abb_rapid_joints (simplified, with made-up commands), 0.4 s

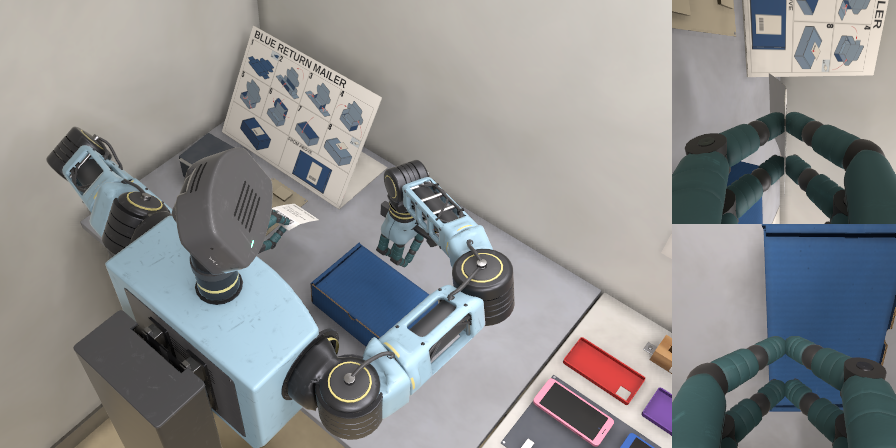R joints 94 13 -104 80 96 -78 -112, 492 -13 170, 0 -1 -100, -100 3 0, 0, tips 19 -6 130, 19 8 131, -19 7 130, -19 -6 130. L joints 56 78 -117 143 -44 -75 -68, 397 248 159, 94 2 -33, 33 1 95, 0, tips 19 7 130, 19 -5 130, -19 -5 130, -19 7 131. Torso joints 804. Base. Camera -309 -546 1410, 48 43 -77, 66 -75 0
T_ROB_R: MoveAbsJ [93.8,13.4,-103.9,80.4,95.7,-78.1,-112.4], v10, fine, tool0;
T_ROB_R: g_MoveTo 0.0;
T_ROB_R: Set_thumb [18.6,-5.6,130.1];
T_ROB_R: Set_index [18.6,7.5,130.5];
T_ROB_R: Set_middle [-18.6,7.1,130.5];
T_ROB_R: Set_ring [-18.6,-5.9,130.3];
T_ROB_L: MoveAbsJ [55.6,78.2,-117.4,142.7,-43.7,-75.2,-67.6], v10, fine, tool0;
T_ROB_L: g_MoveTo 0.0;
T_ROB_L: Set_thumb [19.0,6.8,129.7];
T_ROB_L: Set_index [18.6,-5.1,130.0];
T_ROB_L: Set_middle [-18.6,-5.0,130.3];
T_ROB_L: Set_ring [-18.6,6.8,130.9];
Set_torso [803.9];
Set_base [0.0,0.0,0.0];

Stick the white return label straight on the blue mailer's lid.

T_ROB_R: MoveAbsJ [93.8,13.4,-103.9,80.6,95.7,-78.1,-112.2], v10, fine, tool0;
T_ROB_R: g_MoveTo 0.2;
T_ROB_R: Set_thumb [18.6,-2.8,129.5];
T_ROB_R: Set_index [18.6,4.3,129.3];
T_ROB_R: Set_middle [-18.6,3.4,129.1];
T_ROB_R: Set_ring [-18.6,-2.5,128.4];
T_ROB_L: MoveAbsJ [54.4,50.0,-113.0,138.1,-33.1,-94.4,-75.6], v300, fine, tool0;
T_ROB_L: Set_thumb [19.0,0.8,127.7];
T_ROB_L: Set_index [18.6,2.9,126.0];
T_ROB_L: Set_middle [-18.6,6.2,124.5];
T_ROB_L: Set_ring [-18.6,-6.6,124.0];
Set_base [0.2,0.0,0.0];
